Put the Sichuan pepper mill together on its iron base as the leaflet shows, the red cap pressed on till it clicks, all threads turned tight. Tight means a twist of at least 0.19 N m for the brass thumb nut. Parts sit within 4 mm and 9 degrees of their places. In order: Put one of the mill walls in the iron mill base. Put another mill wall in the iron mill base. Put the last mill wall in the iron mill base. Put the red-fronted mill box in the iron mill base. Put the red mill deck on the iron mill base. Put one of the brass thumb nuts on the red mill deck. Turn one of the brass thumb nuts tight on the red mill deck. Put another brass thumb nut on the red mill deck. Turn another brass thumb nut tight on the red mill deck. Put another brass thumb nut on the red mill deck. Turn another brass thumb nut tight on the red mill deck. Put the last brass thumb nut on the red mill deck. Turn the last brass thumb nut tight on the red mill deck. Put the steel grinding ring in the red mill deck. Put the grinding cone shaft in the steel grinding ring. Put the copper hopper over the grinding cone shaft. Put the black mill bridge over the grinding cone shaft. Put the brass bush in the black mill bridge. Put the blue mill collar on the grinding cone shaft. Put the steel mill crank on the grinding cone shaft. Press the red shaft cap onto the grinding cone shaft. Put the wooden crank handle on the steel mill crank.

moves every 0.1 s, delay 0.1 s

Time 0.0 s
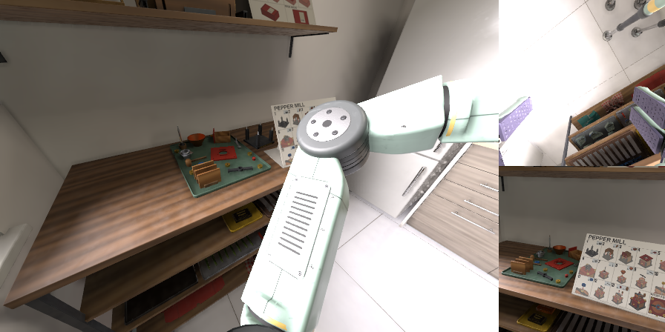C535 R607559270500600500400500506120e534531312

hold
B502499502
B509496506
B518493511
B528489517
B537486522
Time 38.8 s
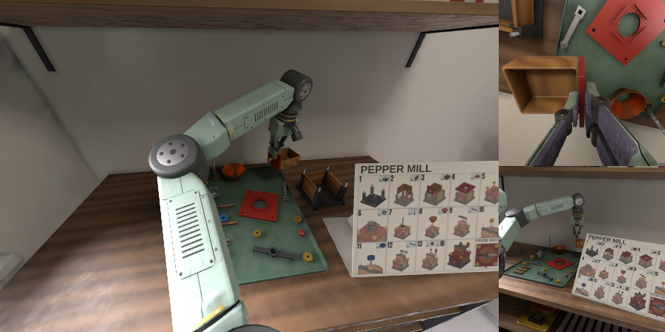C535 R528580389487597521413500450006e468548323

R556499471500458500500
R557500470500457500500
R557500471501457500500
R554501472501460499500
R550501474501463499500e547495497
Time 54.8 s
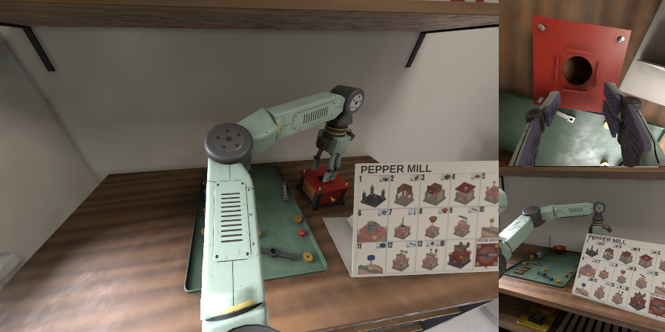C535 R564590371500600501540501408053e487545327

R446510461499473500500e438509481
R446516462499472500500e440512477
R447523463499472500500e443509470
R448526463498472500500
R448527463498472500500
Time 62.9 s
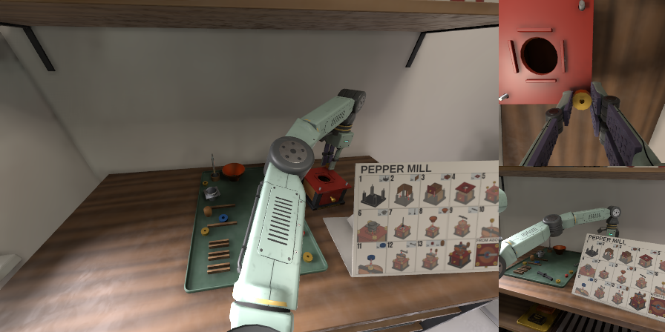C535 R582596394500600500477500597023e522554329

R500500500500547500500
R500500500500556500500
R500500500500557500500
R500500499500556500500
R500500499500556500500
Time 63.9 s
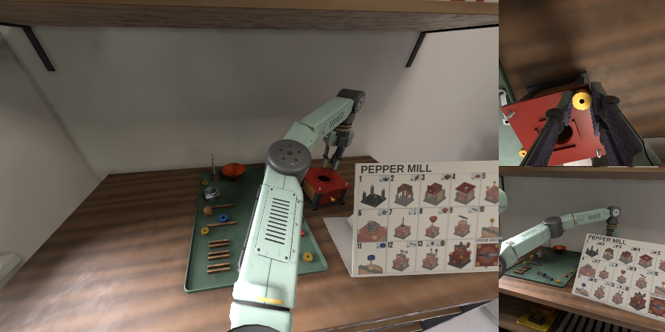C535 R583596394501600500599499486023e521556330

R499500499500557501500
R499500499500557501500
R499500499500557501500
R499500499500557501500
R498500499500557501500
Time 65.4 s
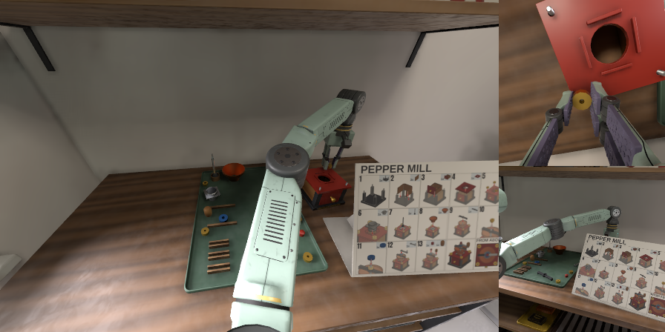C535 R583596394500600500402500519023e522558331

R499500500500533500500
hold
R499500500501502500500
hold
hold
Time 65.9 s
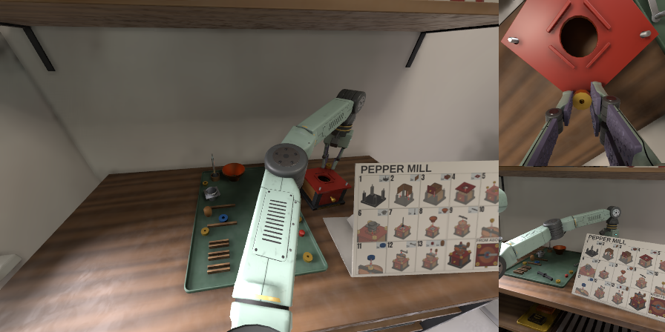C535 R583596394500600500417500556023e521559331

R500500500500496501510
R500500500500489501500
R500500500500471500500
R500500500500453500500
R500500500500443500500
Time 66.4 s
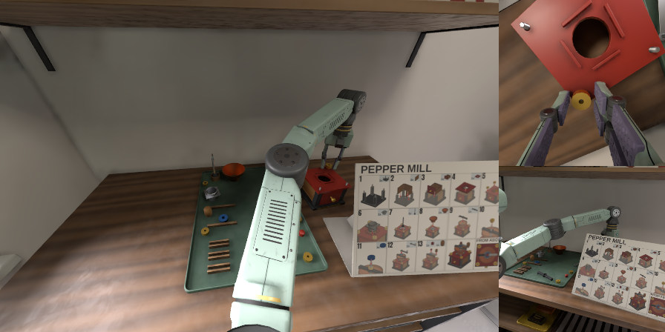C535 R582596394499600500404499528033e522558331

R501500500500443500500
R500500500500442500500
R500500500500442500500
R500500500500442500500
R500500500500442500500
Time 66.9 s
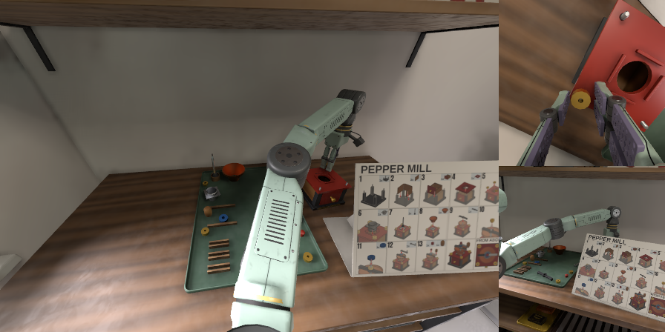C535 R582596394499600500430499428033e522558331

R500500500500441500500
R500499500500443500500
R500499500501443500500
R500500500501441500500
R500500500500441500500
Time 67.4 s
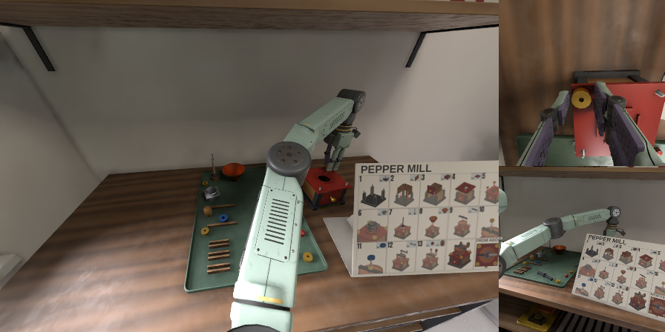C535 R583596394500600500532500405033e522557331

R500500501500442500500
R500500500500442500500
R500500500500441500500
R500500500500443500500
R500500500500443500500
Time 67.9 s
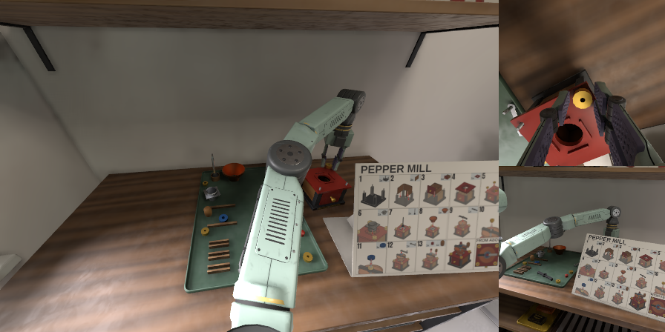C535 R583596394500600500599500485033e522556330

R500500500500442500500
R500500500500442500500
R500500500500442500500
R500500500500441500500
R500500500501441500500
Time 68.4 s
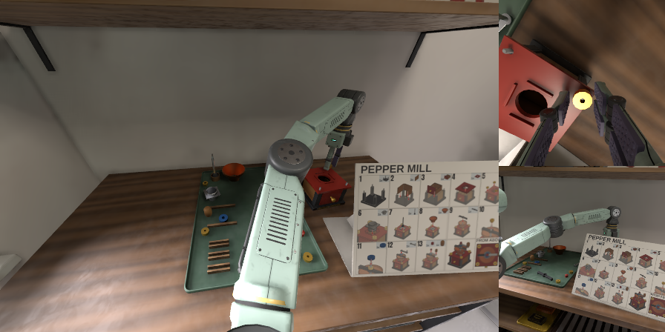C535 R583596394500600500559500580033e522555330

R500500500500442500500
R499500500500442500500
R500500500500445500485
R500500500500464500500
R500500500500490500500
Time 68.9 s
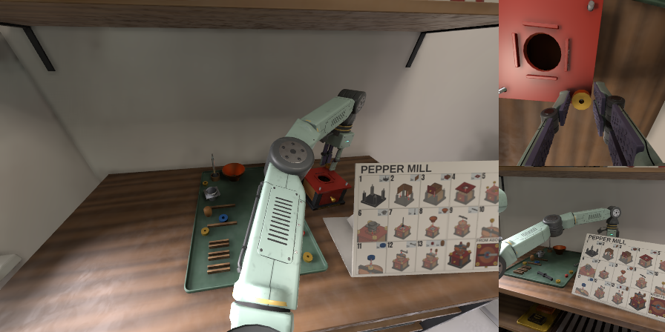C535 R583596394500600500462499592028e522554329

R500500500500521500500
R500500500500546500500
R500500500500558500500
R500500500500560500500
R500500500500559500500
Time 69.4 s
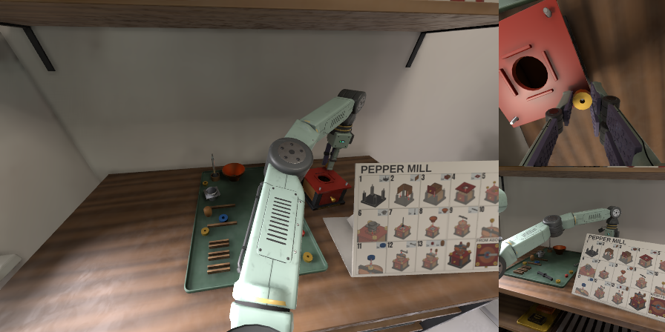C535 R583596394500600500523500597023e522554330

R500500500500559500500
R500500500500560500500
R500500500500560500500
R500500500500560500500
R500500499500559500500
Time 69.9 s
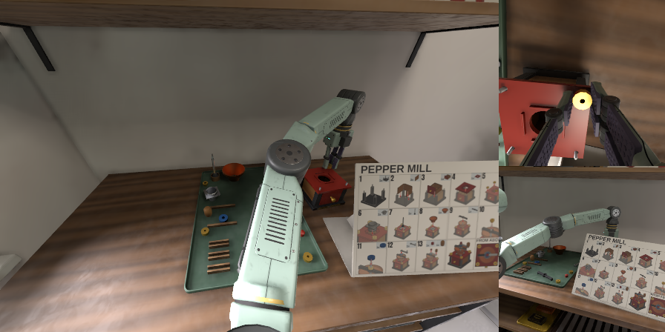C535 R583596394500600501597500523023e521556330

R500500499499560500500
R500500499499558500500
R500500499500560500500
R499500499500559500500
R499500499500558501500
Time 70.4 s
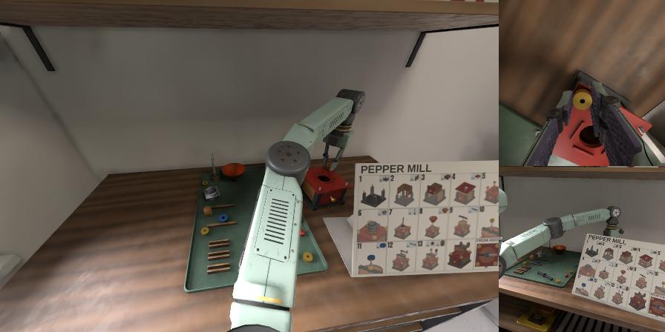C535 R583596394501600500563500423023e522557331

R499500498500560501500
R499500499500561501500
R499500499499559501500
R499500499499558501500
R498500499500560500500
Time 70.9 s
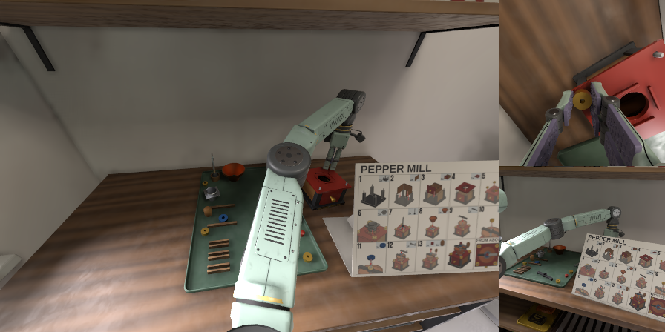C535 R583596394500600500459500409023e522558331

R498500499500560500500
R498500499500559501500
R498500500500558501500
R498500500500558501500
R498500500500560501500
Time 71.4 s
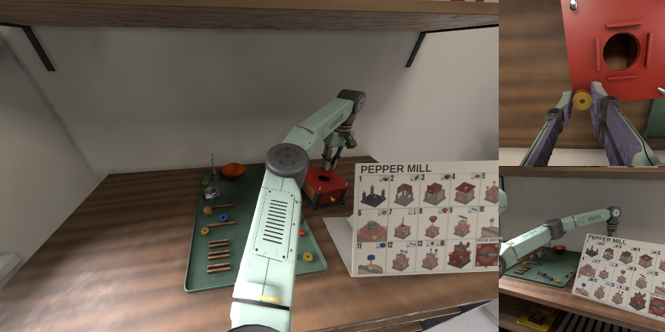C535 R583596394500600500400500497023e522558331

R498500500500554501500
R499500500500533501500
R499500500500513501500
hold
hold
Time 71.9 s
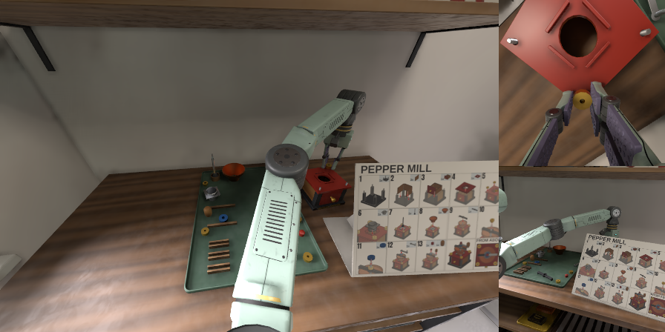C535 R583596394500600500418500558023e522559331

R499500500500496500510
R499500500500490500500
R499500500500471501500
R500500500500452501500
R501500500500443500500
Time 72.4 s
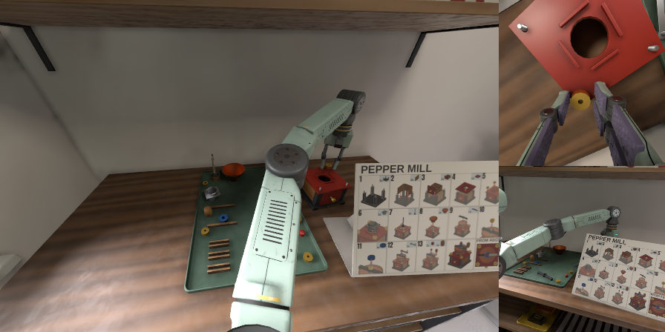C535 R582596394499600500405499531033e522559331

R500500500500441500500
R500500500500443500500
R500500500500442500500
R500500500500442500500
R500500500500442500500
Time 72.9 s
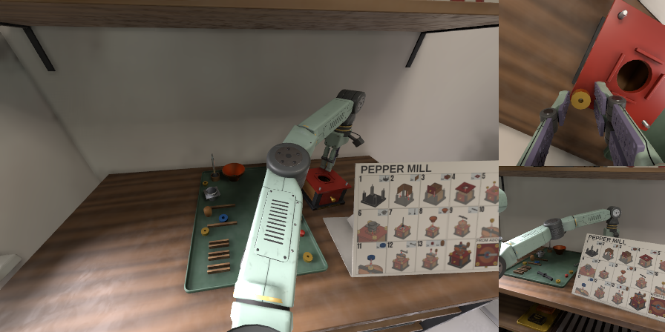C535 R582596394500600499429499429033e522558331

R500500500500442500500
R500500500500441500500
R500499500500441500500
R500499500500443500500
R500500500500442500500
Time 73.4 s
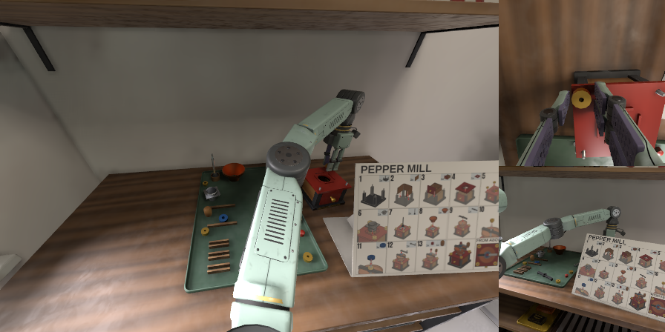C535 R582596394500600499530499405033e522557331

R500500500500442500500
R500500500500442500500
R500500501500441500500
R500500501500441500500
R500500500500441500500
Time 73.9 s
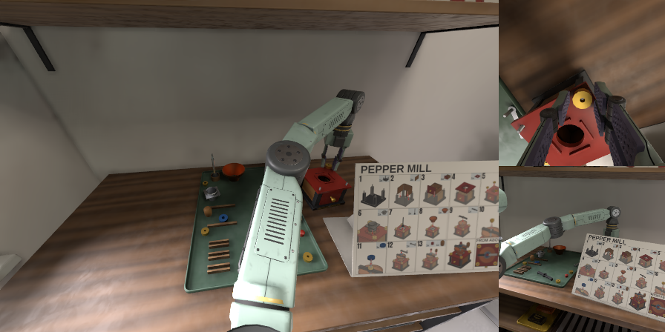C535 R583596394501600500598499482033e521556331

R500500499500441500500
R499500500500442500500
R500500500500443500500
R500500500500441500500
R500500500500441500500
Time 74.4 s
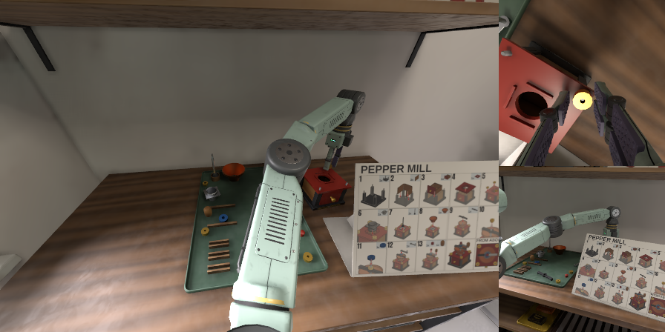C535 R583596394500600501561499579033e521555330

R500500500500442500500
R500500500500443500500
R500500500500446500485
R500500500500466500500
R500500500500491500500
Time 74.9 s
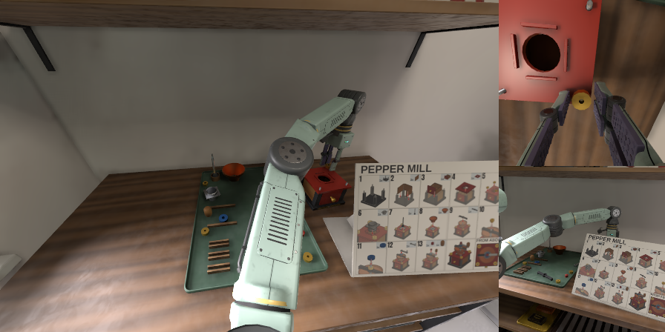C535 R582596394499600501464499593031e521554330

R500500500500521500500
R500500501500546500500
R499500500500557500500
R499500500500560500500
R499500500500558500500
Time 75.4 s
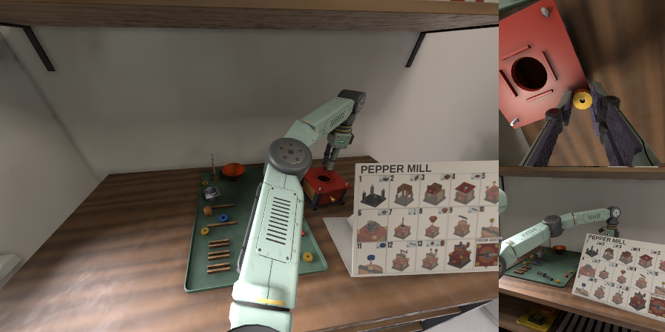C535 R583596394500600501525499597023e521554330

R499500500500559500500
R500500500500559500500
R500500500500559500500
R500500500500558500500
R500500500500560500500
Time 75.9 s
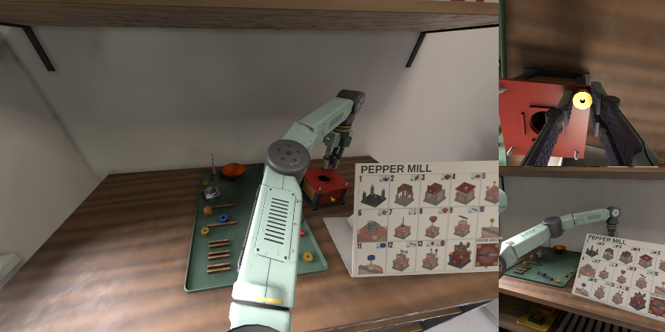C535 R583596394501600500598499520023e521556330

R500500500500559500500
R500500499500560500500
R500500499500559500500
R500500499500559501500
R500500499500559501500
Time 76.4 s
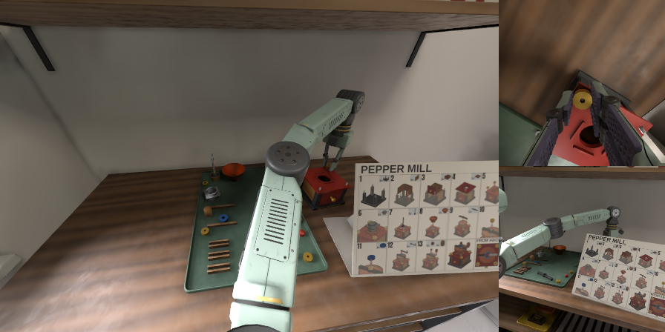C535 R583596394501600500562500422023e521557331

R500500499500559500500
R499500499500558500500
R499500499500559500500
R499500499500559501500
R499500499500558501500
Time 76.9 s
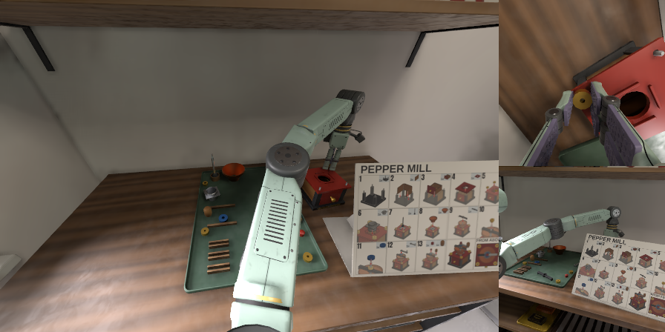C535 R583596394500600500458500409023e522558331

R499500499500558501500
R499500499500559501500
R498500499500559501500
R498500499500559501500
R498500499499560501500
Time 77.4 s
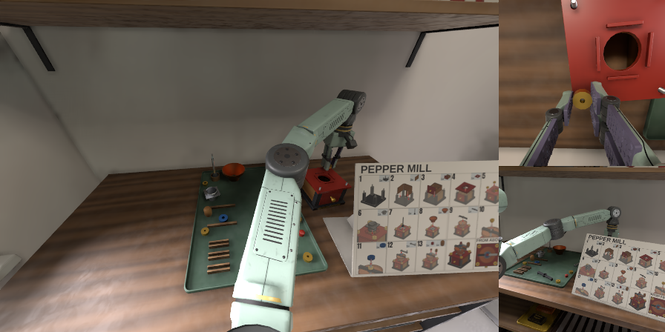C535 R583597394500600501400500497023e522558331

R498500500499554501500
R498500500500535501500
hold
hold
hold
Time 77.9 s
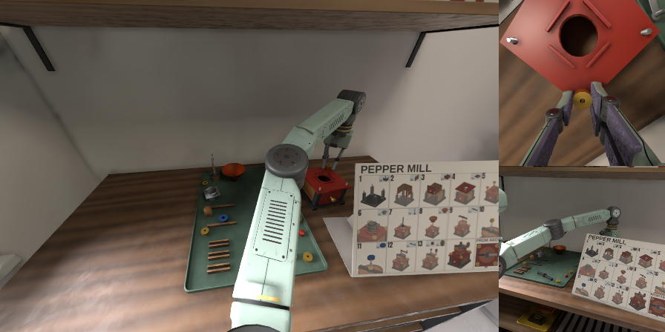C535 R583597394500600500418500558023e522559331

R500500500500500500500
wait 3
R499500500500496500510
R498500500500489500500
R498500500500471500500
R500500500500452500500
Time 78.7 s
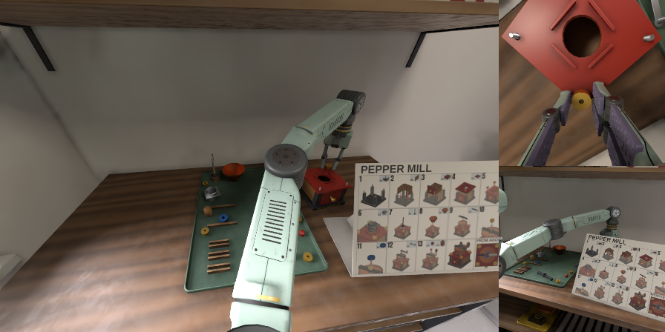C535 R582597394500600500411500546032e521559331

R501500500500444500500
R501500500500442500500
R500500500500443500500
R500500500500443500500
R500500500500442500500
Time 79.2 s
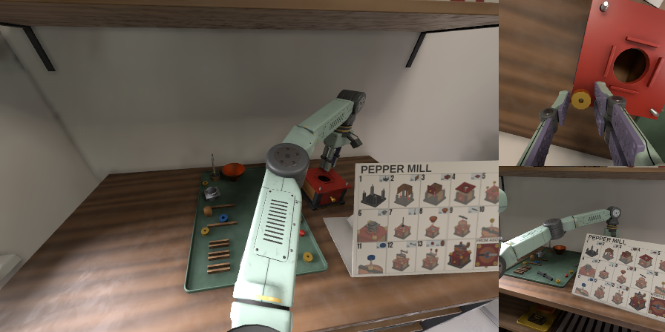C535 R583597394499600500416500446033e522558331

R500500500500443500500
R500500500500442500500
R500500500500441500500
R500500500500442500500
R500499500500442500500
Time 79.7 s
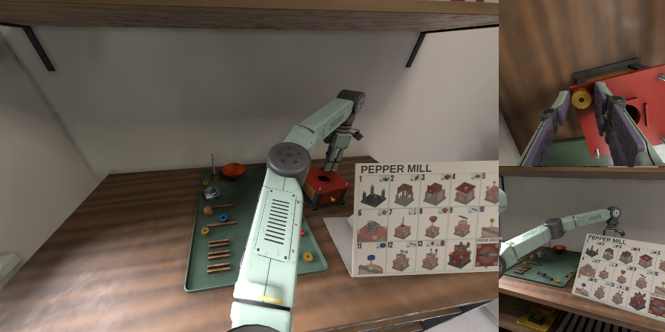C535 R582597394500600499509499400033e522558331

R500499500500441500500
R500500500500442500500
R500501500501442500500
R500500500501442500500
R500500500500442500500
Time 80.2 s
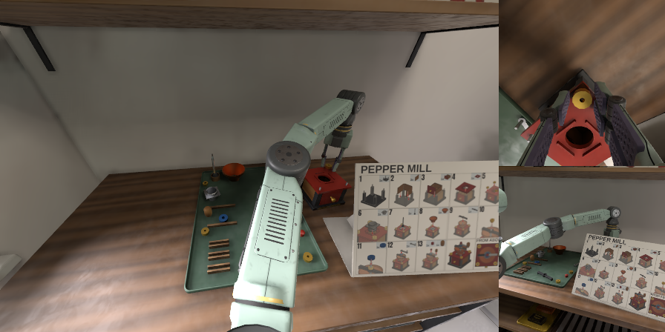C535 R583597394500600500593500463033e522557331

R500500500500443500500
R500500500500441500500
R499500500500442500500
R499500500500442500500
R500500500500442500500
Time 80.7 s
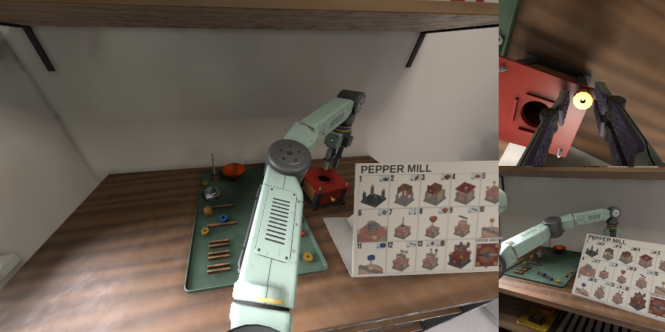C535 R582597394500600500577500564033e521556330

R500500500500441500500
R500500500500442500500
R500500500500441500500
R501500500500445500485
R500500500500465500500
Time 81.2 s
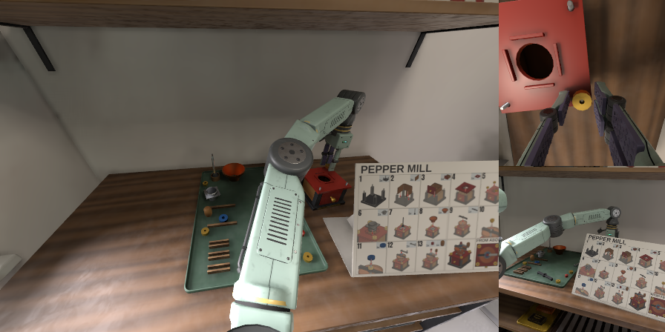C535 R582597394500600500478500598033e522555330

R500500500500490500500
R500500500500522500500
R500500500500546500500
R499500500500558500500
R499500500500560500500
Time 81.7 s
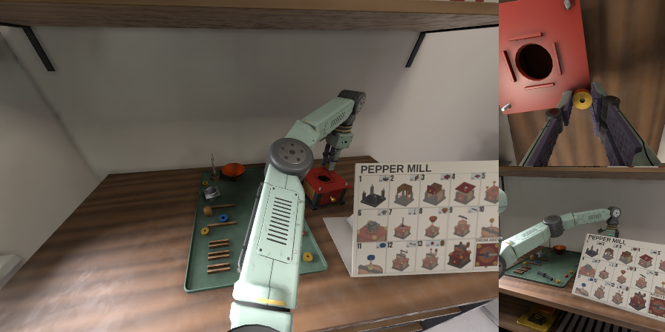C535 R583597394500600500502500600023e522555330

R499500500500559500500
R499500500500559500500
R499500500500560500500
R499500500500558500500
R500500500500559500500
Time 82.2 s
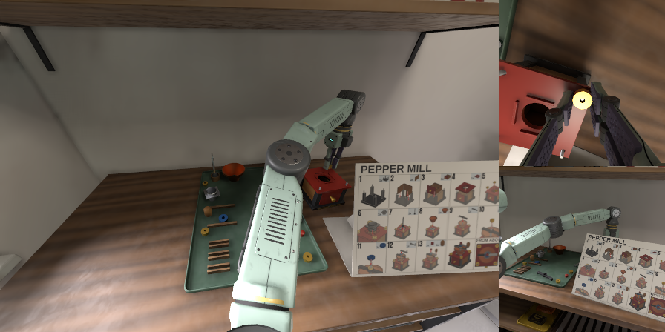C535 R583597394500600500591500542023e521556330

R500500500500560500500
R500500500500560500500
R500500500500559500500
R500500500500559500500
R500500499500558500500
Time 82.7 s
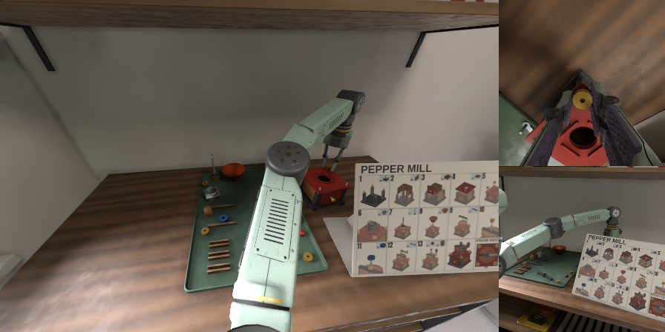C535 R583597394500600500578500438023e521557331

R500500499500560500500
R500500499500559500500
R500500499500559501500
R499500499500559501500
R499500499500559500500
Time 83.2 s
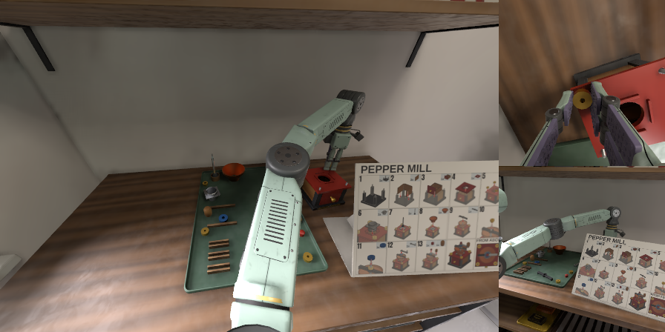C535 R583597394500600500479500402023e522558331

R499500499499559500500
R499500499500560501500
R499500499500558501500
R499500499500559501500
R498500499499560501500
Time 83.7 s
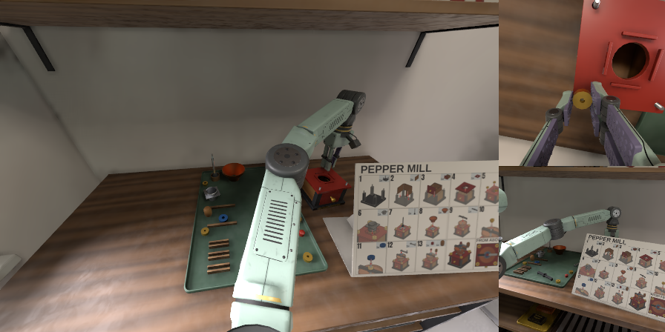C535 R583597394500600500403500474023e522559331

R498500499499560501500
R498500499500554501500
R498500500500535501500
R498500500500513501500
hold
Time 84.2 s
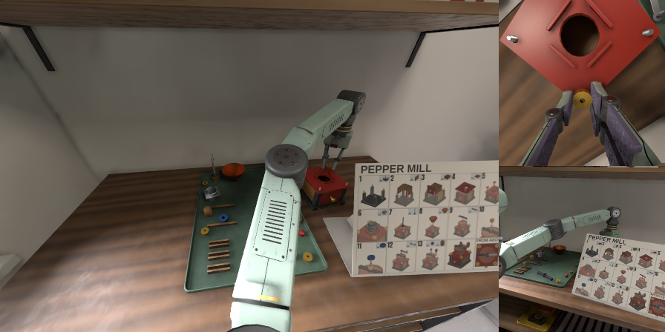C535 R583597394500600500418500557023e522559331

hold
R500500500500500500500
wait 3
R499500500500496500510
R498500500500489500500
R498500500500472500500
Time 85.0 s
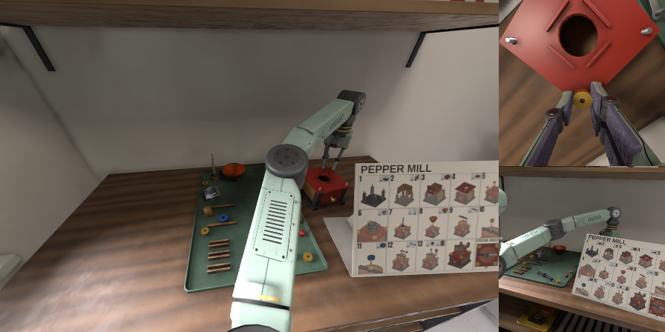C535 R583597394500600500417500556024e522559331

R500500500500455500500
R501500500500448500500
R501500500500445500500
R500500500500445500500
R500500500500446500500
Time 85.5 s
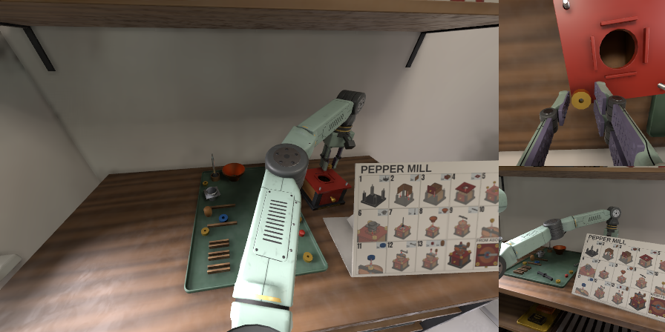C535 R583597394500600500402500480033e522559331

R500500500500446500500
R500500500500446500500
R500500500500446500500
R500500500500445500500
R500500500500445500500
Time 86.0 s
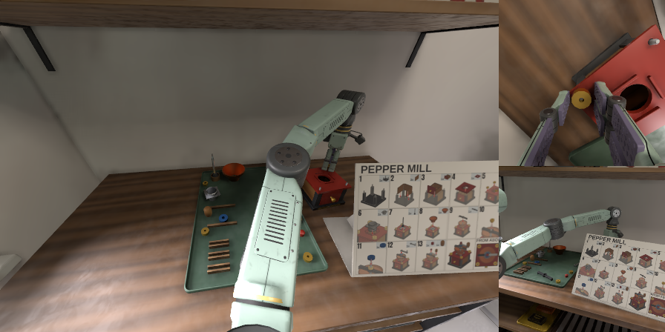C535 R582597394499600500465500406033e522558331

R500499500500446500500
R500499500500446500500
R500500500500446500500
R500500500501446500500
R500500500501446500500
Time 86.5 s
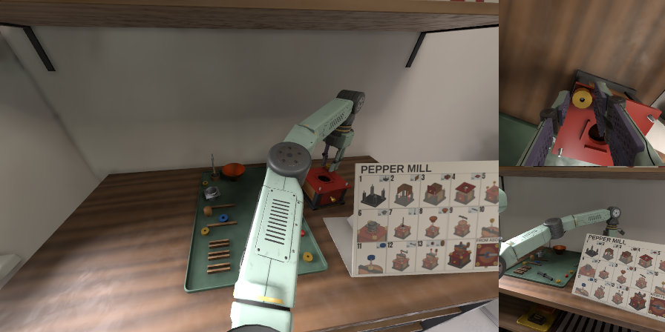C535 R582597394500600499563500422033e522557331

R500500500500446500500
R500500500500445500500
R500500500500445500500
R499500500500449499482
R499500500500467499500
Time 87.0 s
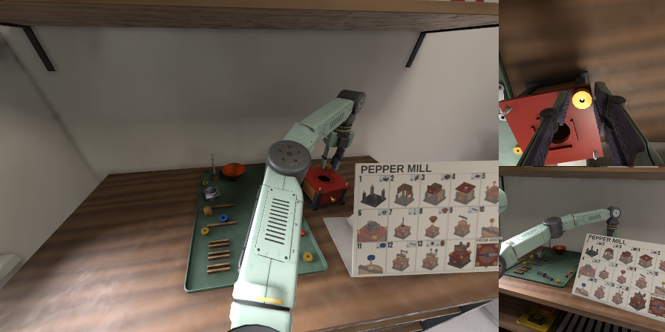C535 R583597394500600500599500513033e522556330

R500500500500491500500
R501500500500519500500
R499500500500541501500
R499500500500552500500
R499500500500554500500
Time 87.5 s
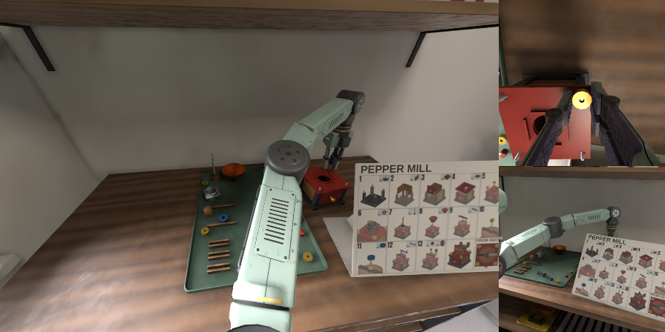C535 R583597394500600500599500513023e521556330

R499500500500552500500
R499500500500553500500
R499500500500553500500
R499500500500552500500
R499500500500553500500
